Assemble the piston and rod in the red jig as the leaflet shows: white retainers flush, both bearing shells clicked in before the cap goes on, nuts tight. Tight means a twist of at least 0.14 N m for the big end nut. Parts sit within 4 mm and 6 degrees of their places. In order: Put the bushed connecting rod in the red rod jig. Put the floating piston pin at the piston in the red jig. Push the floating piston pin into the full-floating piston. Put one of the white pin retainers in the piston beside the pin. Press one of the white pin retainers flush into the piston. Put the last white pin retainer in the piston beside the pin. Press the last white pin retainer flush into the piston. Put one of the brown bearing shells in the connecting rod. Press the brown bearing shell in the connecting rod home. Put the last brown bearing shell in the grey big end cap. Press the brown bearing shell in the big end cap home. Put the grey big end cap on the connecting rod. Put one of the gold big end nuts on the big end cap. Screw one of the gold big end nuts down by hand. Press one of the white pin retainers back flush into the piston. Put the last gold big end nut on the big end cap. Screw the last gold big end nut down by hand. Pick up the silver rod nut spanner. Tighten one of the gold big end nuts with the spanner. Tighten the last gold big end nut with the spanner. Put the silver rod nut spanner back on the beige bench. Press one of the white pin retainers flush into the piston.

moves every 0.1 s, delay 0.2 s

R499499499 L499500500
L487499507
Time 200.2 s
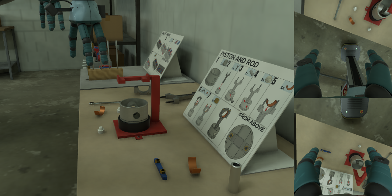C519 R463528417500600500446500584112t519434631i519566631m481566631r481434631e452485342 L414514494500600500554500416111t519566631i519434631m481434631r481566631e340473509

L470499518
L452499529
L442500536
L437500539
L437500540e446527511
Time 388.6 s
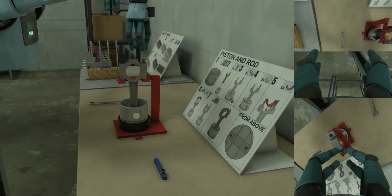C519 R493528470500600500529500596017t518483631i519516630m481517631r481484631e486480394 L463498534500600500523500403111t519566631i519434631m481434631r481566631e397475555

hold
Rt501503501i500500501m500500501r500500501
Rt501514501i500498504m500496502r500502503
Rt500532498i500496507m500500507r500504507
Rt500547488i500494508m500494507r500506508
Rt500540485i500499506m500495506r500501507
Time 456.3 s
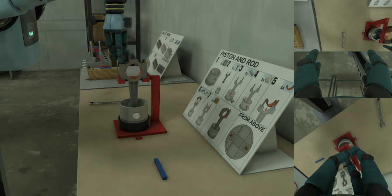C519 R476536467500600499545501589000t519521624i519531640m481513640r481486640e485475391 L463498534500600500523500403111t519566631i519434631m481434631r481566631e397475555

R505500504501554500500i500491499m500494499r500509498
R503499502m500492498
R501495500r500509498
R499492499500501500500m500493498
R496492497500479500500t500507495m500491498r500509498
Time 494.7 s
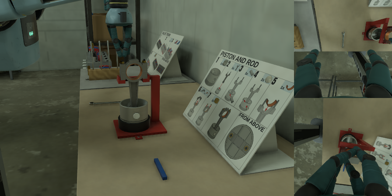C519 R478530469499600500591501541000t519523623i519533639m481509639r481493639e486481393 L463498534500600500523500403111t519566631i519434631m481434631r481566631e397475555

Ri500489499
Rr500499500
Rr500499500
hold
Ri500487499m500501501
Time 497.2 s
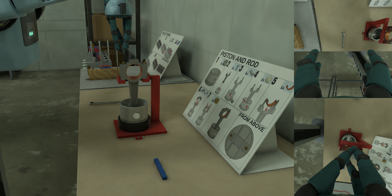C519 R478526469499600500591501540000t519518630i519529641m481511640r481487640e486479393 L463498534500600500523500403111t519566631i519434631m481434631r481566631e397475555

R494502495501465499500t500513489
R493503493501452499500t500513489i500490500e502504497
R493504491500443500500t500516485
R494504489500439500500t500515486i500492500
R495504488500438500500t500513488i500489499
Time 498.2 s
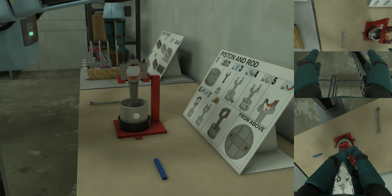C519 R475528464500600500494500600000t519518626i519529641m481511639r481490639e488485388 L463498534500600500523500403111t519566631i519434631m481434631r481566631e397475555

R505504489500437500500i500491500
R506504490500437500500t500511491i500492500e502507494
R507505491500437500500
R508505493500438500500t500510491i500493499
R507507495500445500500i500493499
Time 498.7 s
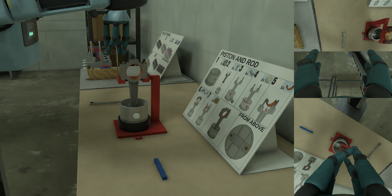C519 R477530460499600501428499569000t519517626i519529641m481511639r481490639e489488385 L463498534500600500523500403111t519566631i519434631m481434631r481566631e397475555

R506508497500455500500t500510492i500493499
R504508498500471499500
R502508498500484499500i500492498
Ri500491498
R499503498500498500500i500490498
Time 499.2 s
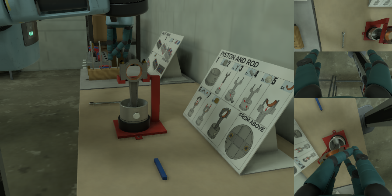C519 R480533459499600500400499507000t519518626i519529641m481511639r481490639e490491384 L463498534500600500523500403111t519566631i519434631m481434631r481566631e397475555

Ri500491499
hold
hold
R499504499t500508493i500491500
R498509499500504500500
R495509500500523500500
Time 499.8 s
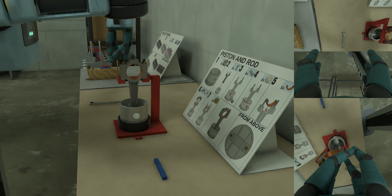C519 R480534459499600500400499501000t519520625i519529640m481511639r481490639e490492384 L463498534500600500523500403111t519566631i519434631m481434631r481566631e397475555

R492506500500544500500r500502500e500499501
R490503502500562500500m500498500r500502500e499495505
R489502504500572500500m500498500r500502500
R490502506500575500500m500498500
R492501508500577500500i500490499m500498500r500504499
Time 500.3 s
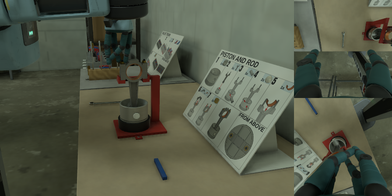C519 R478536459499600500406499535000t519520624i519530640m481512639r481488640e490492384 L463498534500600500523500403111t519566631i519434631m481434631r481566631e397475555

R494501509500577500500t500508494m500497500r500503499
R496501510500577501500r500504499e498495510
R498500511500577500500r500506499e497492512
R500500511501576500500m500498500
R503500510501577500500m500497500
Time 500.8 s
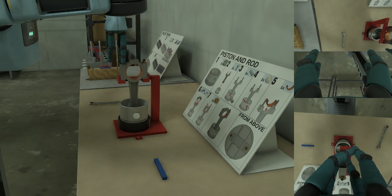C519 R476537463500600500480500598000t519520625i519529640m481514640r481487640e489490388 L463498534500600500523500403111t519566631i519434631m481434631r481566631e397475555

R504500509501573500500r500507499
R504500506501554500500t500507493r500506499
R503500503500532500500m500497499r500505499
R501497500m500497499r500505499
R500493498500501500500r500506499
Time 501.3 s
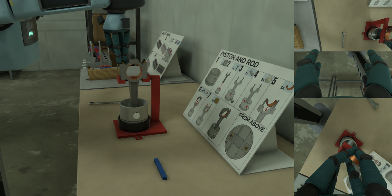C519 R476537467500600500569500572000t519520625i519530640m481513640r481488640e488488391 L463498534500600500523500403111t519566631i519434631m481434631r481566631e397475555

R497493496501479500500t500508494m500494498
R495494493501456500500e501499495
R494497490501437500500m500498500e502501492
R495498488500428500500m500501501r500503499
R497499487500425500500t500508494r500502499
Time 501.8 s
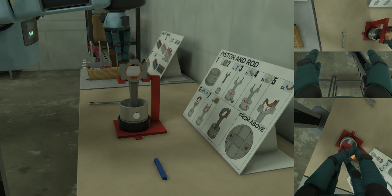C519 R476535467500600500565500576000t519520624i519529640m481509639r481491640e488488391 L463498534500600500523500403111t519566631i519434631m481434631r481566631e397475555

R499500487500424500500i500491499r500502499
R501500487500424500500r500497500
R503500488500424500500m500501500r500496501e502504490
R505500489499423500500t500507494i500490499r500495501
R507500490499423500500r500497501
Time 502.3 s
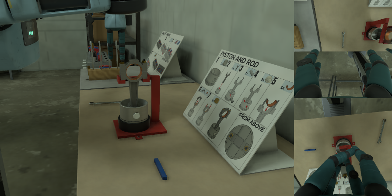C519 R476535462500600501464499593000t519520624i519530640m481510640r481493639e489490386 L463498534500600500523500403111t519566631i519434631m481434631r481566631e397475555

R509499492500423500500i500490500
R510499494500427500500t500507494
R507499496500446499500t500507493
R504500497500468499500m500499500
R501504498t500507494
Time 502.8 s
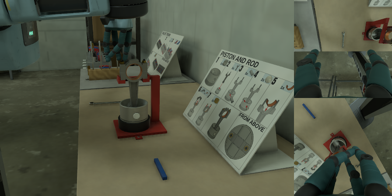C519 R479535459499600500402499520000t519520624i519530640m481511640r481489640e490492384 L463498534500600500523500403111t519566631i519434631m481434631r481566631e397475555

R499508499500499500500i500490499
R496508500500521500500e500500500
R492505501500544500500m500498499
R490503502500563500500m500497499
R489502504500572500500m500498499
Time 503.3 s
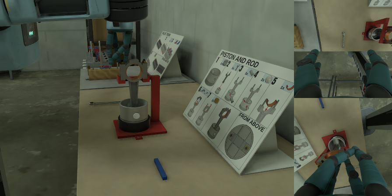C519 R479536459499600500401499512000t519520624i519529640m481511640r481489640e490493384 L463498534500600500523500403111t519566631i519434631m481434631r481566631e397475555

R490502506500576500500i500490499e499497507
R492501508500577500500r500503499e498494510
R494501509500578500500t500508495
R496500510500578500500i500490498r500504499
R498500511500578500500i500490499r500505499
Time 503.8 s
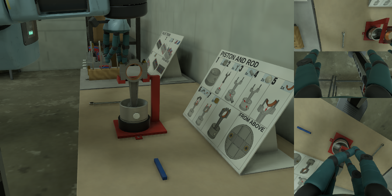C519 R476537461500600500451500587000t519520624i519529640m481512640r481487640e489491387 L463498534500600500523500403111t519566631i519434631m481434631r481566631e397475555

R501500511501577500500t500507494r500504499
R503500510501577500500t500506494r500505499e498496508
R505500508501573500500e498495507
R504500506501554500500t500506494i500489500e498494506
Rm500496500r500506499
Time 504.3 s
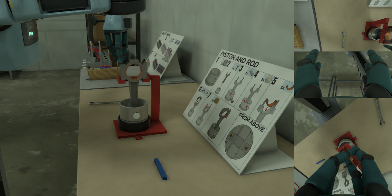C519 R476537465500600500540500592000t519521624i519531639m481513640r481487640e488490390 L463498534500600500523500403111t519566631i519434631m481434631r481566631e397475555

R501496500
R500491499m500496500r500507499
R500484499
R499478499t500507495i500490499
R499473499500500500500m500501500r500503499
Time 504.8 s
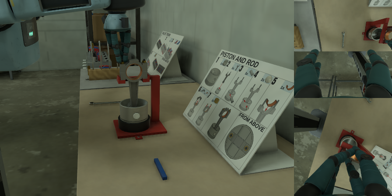C519 R477536467500600501577499563000t519521624i519530640m481512640r481489640e488488391 L463498534500600500523500403111t519566631i519434631m481434631r481566631e397475555

R498472499m500503500r500497500
R499479498r500496501
Ri500489498
Rr500496501
hold
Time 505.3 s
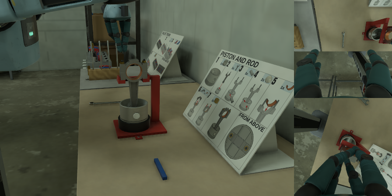C519 R477527467500600501577499563000t519521624i519530640m481511640r481492639e487484392 L463498534500600500523500403111t519566631i519434631m481434631r481566631e397475555

Ri500490499
hold
Rt500507493i500492500m500499499r500501499
Rt500498500i500500501m500507500r500492500
Rt500473512i500517500m500526500r500474500
Rt500443517i500533494m500545495r500455495
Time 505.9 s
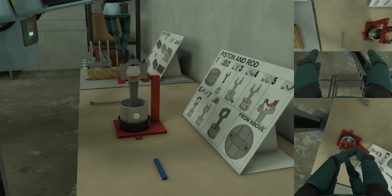C519 R477526467500600500577500563000t519522623i519531639m481511640r481489640e487484392 L463498534500600500523500403111t519566631i519434631m481434631r481566631e397475555

Rt500420508i500538490m500548491r500452491
Rt500434498i500527491m500535491
Rt500459491m500520493
Ri500504498
Ri500500499
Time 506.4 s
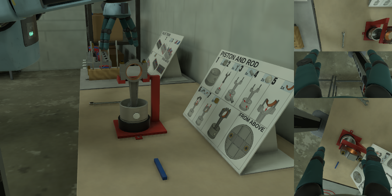C519 R477526467500600500577499563110t519441636i519567632m481561633r481439633e487484392 L463498534500600500523500403111t519566631i519434631m481434631r481566631e397475555

Rt500499499
Ri500499500 B499505500
Rt500501500i500499500 B497514500
Ri500499500 B495524500
Rt500501500 B493533500
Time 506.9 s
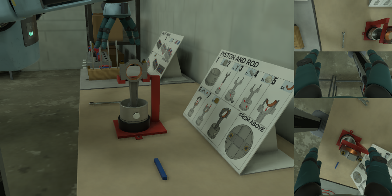C519 R477526468500600501577499563112t519432632i519568631m481566631r481434631e487484393 L463498534500600500523500403111t519566631i519434631m481434631r481566631e397475556

Ri500499500 B492542500
B490549500
Rt500501500i500499500 B489554500
B488558501
B488560501
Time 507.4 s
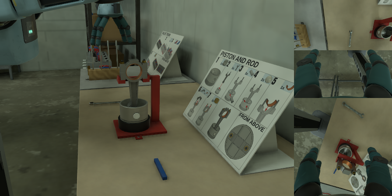C519 R468526487500600501577499563112t519433632i519567631m481566631r481434631e479484410 L454498554500600500523500403111t519566631i519434631m481434631r481566631e389475573

Rt500500499 B488560500
B488558500
B489554500
B490549500
B491543500
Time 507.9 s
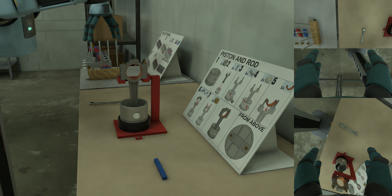C519 R454526516500600500577500563112t519434631i519566631m481566631r481434631e466484438 L441498583500600500523500403111t519566631i519434631m481434631r481566631e376475601

B493535500
B495525500
B497515500
hold
hold
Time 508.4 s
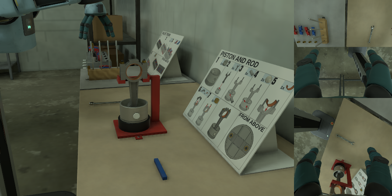C519 R446526533500600500577500563112t519434631i519566631m481566631r481434631e457484456 L432498600500600500523500403111t519566631i519434631m481434631r481566631e367475620

hold
hold
hold
hold
hold
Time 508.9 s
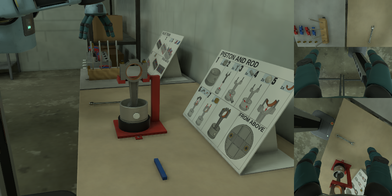C519 R447526533500600501577500563112t519434631i519566631m481566631r481434631e457484458 L433498600500600500523500403111t519566631i519434631m481434631r481566631e367475621

hold
R501509497500509500500t500502500i500498500m500497500r500502500
R502521498500520500500t500513500i500488500m500488500r500512500
R505538498500536500500m500488500
R507550497500549500500t500512500i500489500m500489500r500511500
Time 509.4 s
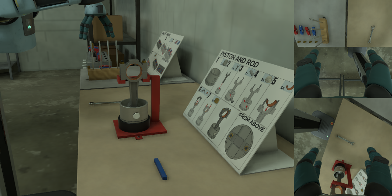C519 R447528533500600500582500558110t519437631i519563632m481563631r481437632e457485458 L433498600500600500523500403111t519566631i519434631m481434631r481566631e367475621

R508559496500558500500t500512500i500490499m500489499r500510499
R508563495501561500500t500512494i500490499m500489499r500510499e503524496
R508565495501563500500t500512490i500489496m500489495r500511495
R509565495501563499500t500517482i500488488m500487487r500512488
R509565495500564499500t500514485i500483482m500483482r500517482
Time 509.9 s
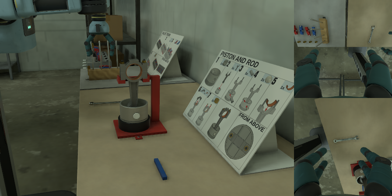C519 R450547533500600500600500498075t519456629i519548631m481547631r481453631e458492457 L433498600500600500523500403111t519566631i519434631m481434631r481566631e367475621

R509565495500564499500t500511488i500485484m500486484r500514484
R509565495501563500500t500509494i500488488m500489489r500511488
R509564496501561499500t500503497i500491492m500491493r500509492e495533501
R507556496501551499500t500503499i500493496r500507496e495528502
R505547497501540499500t500502500i500498498m500498498r500503498
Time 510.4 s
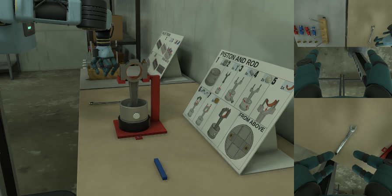C519 R454575531500600499558500419034t519476610i519526612m481526611r481473611e458506456 L433498600500600500523500403111t519566631i519434631m481434631r481566631e367476621

R502540499501529499500t500502500i500498499m500498499r500502499e488546498
R502534499501521499500t500503499i500499499m500496499r500502499e481560495
R502529498500513500500t500501500m500499500r500501500e479557495
R502521496
R501512496500503499500t500499500m500501500
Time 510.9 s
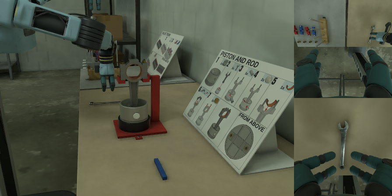C519 R455590531500600500522500402028t519478609i519523609m481522609r481478609e455518456 L432498600500600500523500403111t519566631i519434631m481434631r481566631e367475621

hold
hold
hold
R499501499t500501500i500499500m500499500r500501500
R499504500t500502499i500497499m500497499r500503499
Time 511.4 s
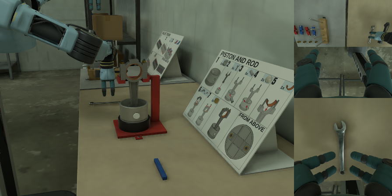C519 R456594531500600500517500402029t519478609i519523609m481522609r481478609e451527455 L432498600500600500523500403111t519566631i519434631m481434631r481566631e367475621

R499509501t500506497i500491495m500490495r500510495
R499515502500499500500t500503499i500496498m500495498r500505498
R499520502t500507497i500490495m500490495r500510495
R499521502t500498502i500503503m500504503r500496503
R499520501m500505503r500495503
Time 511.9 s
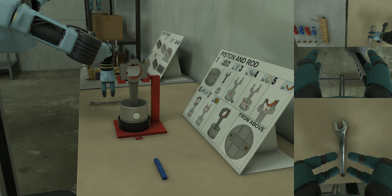C519 R456597531500600500518500402019t519482607i519517606m481516607r481484607e450528456 L432498600500600500523500403111t519566631i519434631m481434631r481566631e367475621

R499516501
R499512500
R499509499
R499506499
R500504499
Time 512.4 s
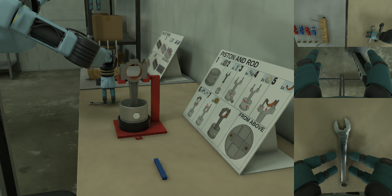C519 R456604532500600499518499402023t519480609i519519609m481520609r481480609e448531458 L432498600500600500523500403111t519566631i519434631m481434631r481566631e367475621

hold
R500501499
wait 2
Rt500505500i500495500m500495500r500505500
hold
R500500499t500505500
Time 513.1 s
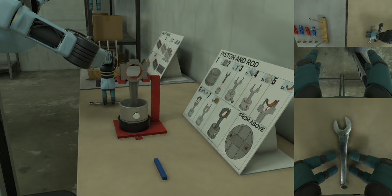C519 R456605532500600500518500402023t519480609i519520609m481520609r481480609e447532458 L432498600500600500523500403111t519566631i519434631m481434631r481566631e367475621

Rt500505500i500495500m500495500r500505500
Rt500505500i500495500m500495500r500505500
Rt500505500
Rt500499500i500500501m500500501r500505500
Rt500500499i500499499m500499499r500501499
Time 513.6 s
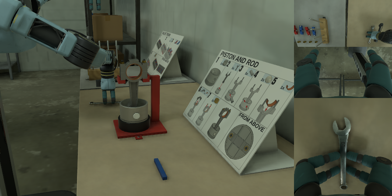C519 R456605532500600500518500402009t519488609i519513609m481513609r481487609e447532458 L432498600500600500523500403111t519566631i519434631m481434631r481566631e367475621

Rt500502498i500496497m500496497r500503498
Rr500503497
hold
Rm500498499
Rm500498499
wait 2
R499499498
R499497498
R499494498
R500490499501499500500t500502500
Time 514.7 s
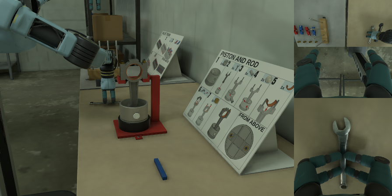C519 R456605532500600500518500402005t519490608i519511607m481510607r481490607e448532458 L432498600500600500523500403111t519566631i519434631m481434631r481566631e367475621

R499484499
R499479498
R498474494500497501500
R497472488500493501500
R494476473500484501500
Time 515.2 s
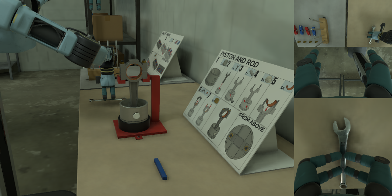C519 R456600532500600501519500402004t519490609i519511608m481510607r481490607e449531457 L432498600500600500523500403111t519566631i519434631m481434631r481566631e367475621

R490482458500475500500m500498500e512489459
R487487445500468500500e510489449
R485490439499464500500e507487443
R484492436499462501500e503486442
R484493435499462501500e499484441
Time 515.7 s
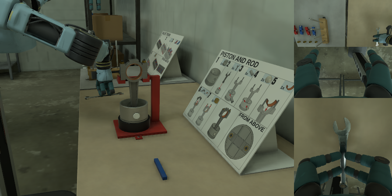C519 R453592519500600501544501410004t519490609i519511608m481510608r481490607e453527445 L433498600500600500523500403111t519566631i519434631m481434631r481566631e367475621

R484494435499461501500t500503498i500496499m500498499r500502500e495483441
R484494435499461501500e491481441
R484494435499461501500
R484494435499461501500
R485494435499461501500
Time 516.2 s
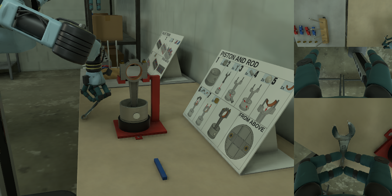C519 R447589493500600501585500448004t519491608i519511609m481508607r481493607e452519417 L432498600500600500523500403111t519566631i519434631m481434631r481566631e367476621

R487494435499461500500
R491494435499460500500i500495496
R497495436499459500500
R506497437499459501500
R514498439499459501500
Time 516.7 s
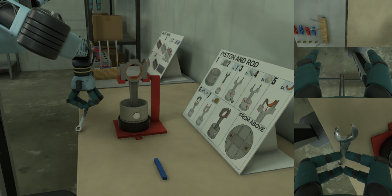C519 R444587471500600501600500492004t519491608i519511610m481508607r481493607e443513399 L432498600500600500523500403111t519566631i519434631m481434631r481566631e367476621

R524500442499460501500
R532501445499461500500
R539502449499462500500
R544502453500464500500
R548503456500465500500
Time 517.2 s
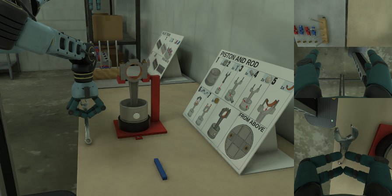C519 R453587446499600500588501548004t519491608i519511609m481508607r481493607e425504381 L432498600500600500523500403111t519566631i519434631m481434631r481566631e367475621

R549503458500466499500
R550504458500466499500
R550503459500466499500e509496504
R550503459499466499500
R550503459499466499500
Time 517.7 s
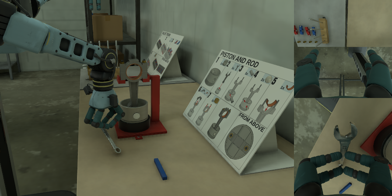C519 R470589432499600500561500579004t519491608i519511609m481508607r481493607e423503380 L433498600500600500523500403111t519566631i519434631m481434631r481566631e367475621

R550503459499466499500
R550503459500466499500
R550503459500466499500
R549504459500466499500
R548506460499467499500t500501500i500498499m500498499r500501499
